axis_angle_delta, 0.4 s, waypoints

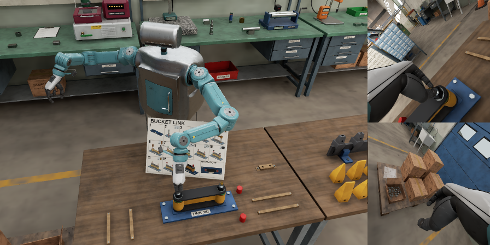R 521 -424 272, 0 0 -100, 99 -14 0, 26, tips 15 19 124, 15 75 125, 6 44 74. L 585 447 159, 0 0 -100, -79 -61 0, 0, tips 18 -37 123, 16 -56 124, 7 -44 68. Base. Camera 1197 864 1118, -66 -42 -62, -55 83 2

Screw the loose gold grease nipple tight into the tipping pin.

right position: 0.0 0.0 0.0; rotation: -0.97 0.04 -0.23 0.1; gripper: 2.6; thumb: 0.0 0.0 0.0; index: 0.0 0.0 0.0; middle: 0.0 0.0 0.0
left position: -0.2 0.2 0.1; rotation: 0.00 0.00 -1.00 44.4; thumb: -0.3 -1.0 -0.4; index: 0.2 1.0 -0.4; middle: 0.0 0.0 -0.4
base: 0.0 0.0 0.0
